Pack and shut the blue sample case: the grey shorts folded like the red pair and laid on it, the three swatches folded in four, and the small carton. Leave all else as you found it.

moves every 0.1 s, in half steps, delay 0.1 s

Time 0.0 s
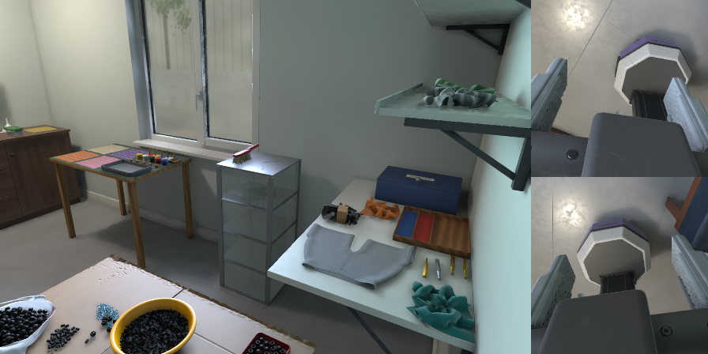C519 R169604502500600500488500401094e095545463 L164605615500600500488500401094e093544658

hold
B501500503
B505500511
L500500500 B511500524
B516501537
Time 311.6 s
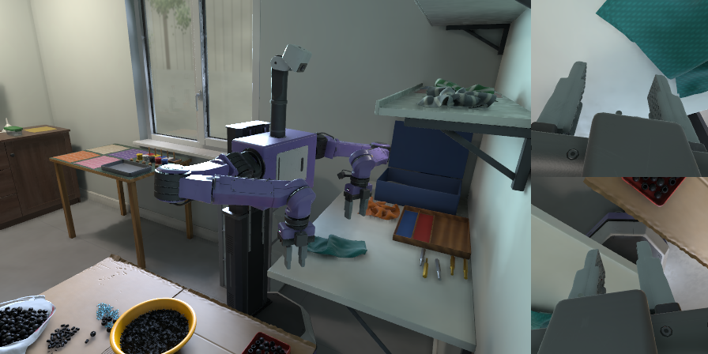C519 R524638445500600500403500474033e440576447 L590638527500600501409500458061e632593599

L508524477499524502491
L512532468499534504500
L513534465499534504497
L511532466499534504500e492540479
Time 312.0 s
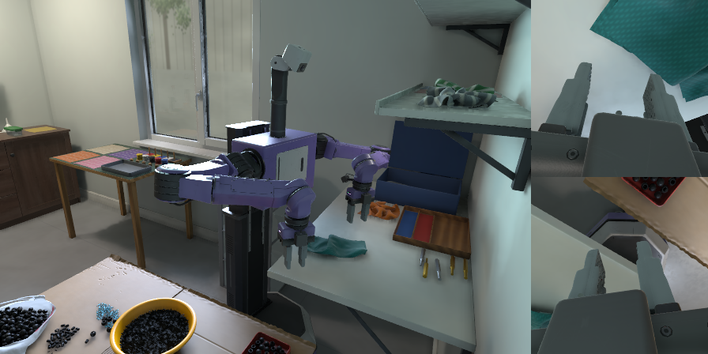C519 R524638445500600500403500474033e440576447 L592642523498600501404498471049e632596597

L511532466499534504495
L512532468499536504500
L512534468499536504496
L512534468497534505500
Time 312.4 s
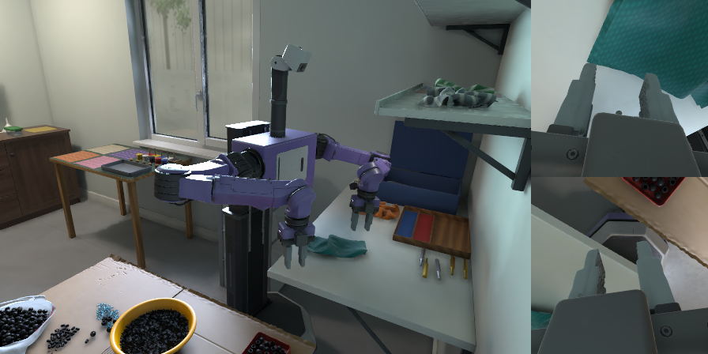C519 R524638445500600500403500474033e440576447 L594648517495600501400495492039e630602593

L512532468497534505496
L512532468499534504500e488532478
L512534468499532504500e485534477
L508544477499522502500e486536485
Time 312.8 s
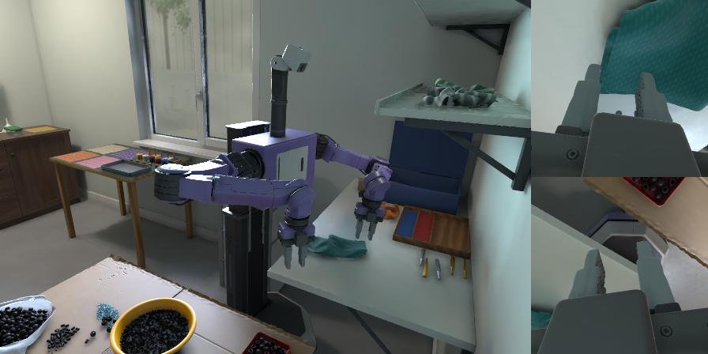C519 R524638445500600500403500474033e440576447 L596653512492600502401492511036e628607589

L505548488e487534497
L500542500
L501526502
L500514500500500500500
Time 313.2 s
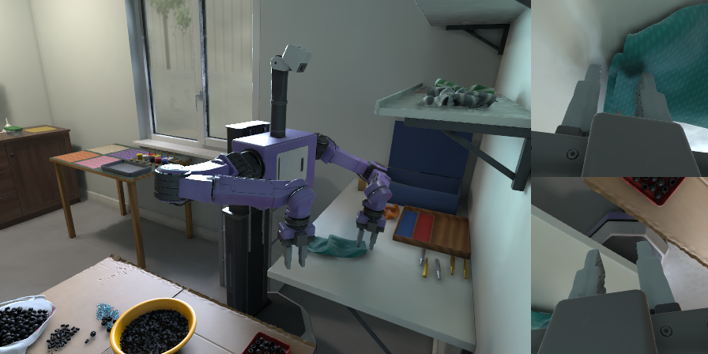C519 R524638445500600500403500474033e440576447 L597661509491600502403491521036e626613588

L500510500500500500492
L494508502501500504500
L490504503502500506485
L488504503503500510500
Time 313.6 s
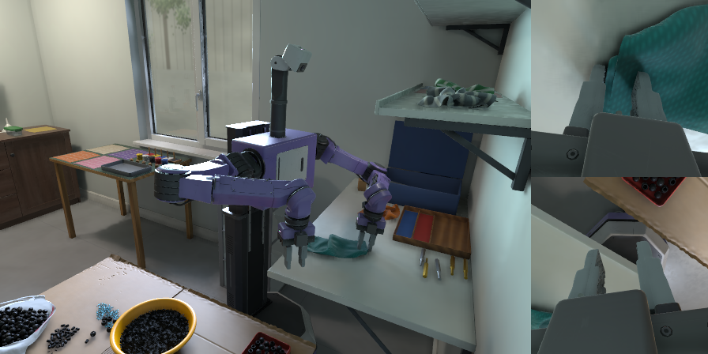C519 R524638445500600500403500474033e440576447 L597663509491600502403491521028e626614588

L487504504503500510491
L485504504503500512500
L487502504503500512494
L485502504503500512494
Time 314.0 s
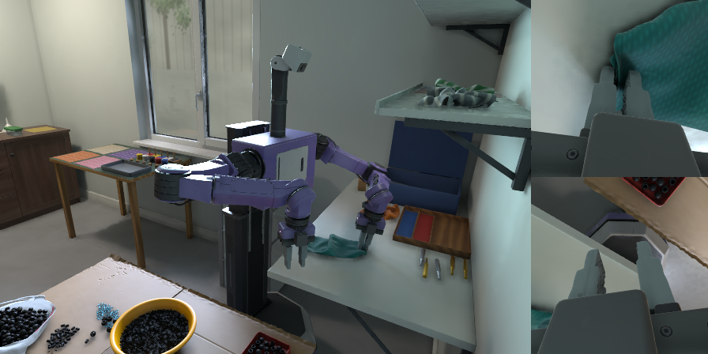C519 R524638445500600500403500474033e440576447 L595663509486599503403486521012e626614588

L488502503503500510500
hold
L496502501
hold
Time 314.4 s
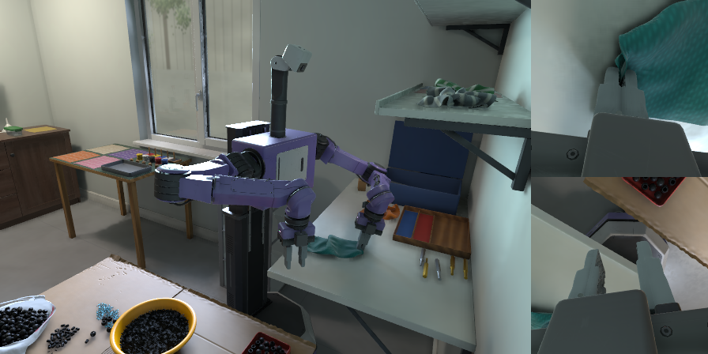C519 R524638445500600500403500474033e440576447 L593663510480598505404479520004e626615588

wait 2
L495470504501492498500e506486500
L494436508502482493500e514464498
L494406508501474489500e519442495
L496402509503472489500e522430496
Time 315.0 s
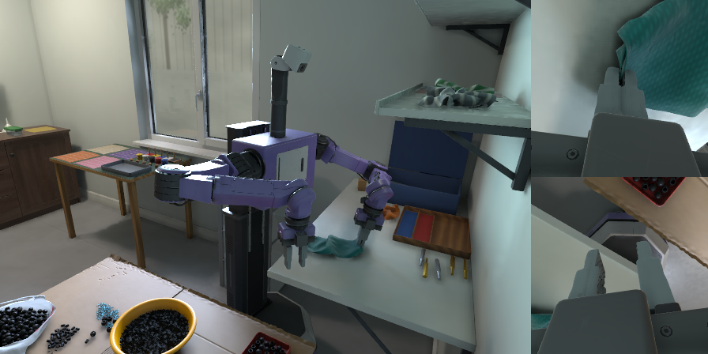C519 R524638445500600500403500474033e440576447 L593656511482598504403482514004e627612588

L497412513503470489500e518434499
L501424520501466489500e515440508
L503432524502464491500e512446513
L503434524502464491500
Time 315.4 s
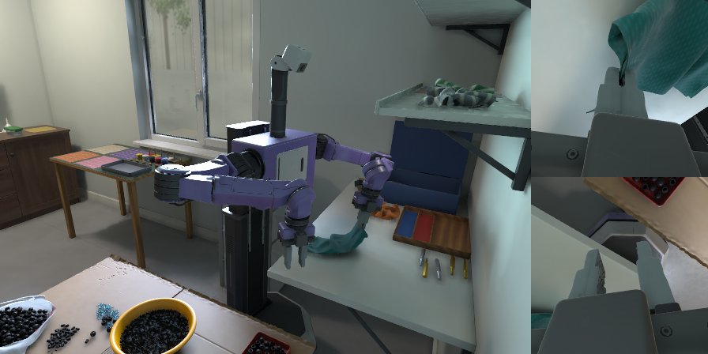C519 R524638445500600500403500474033e440576447 L592641513489599502401489495004e630601588

L503436524502464491500
L504436524502464491500
L504436524500464492500
L505436526500464492500e501442518
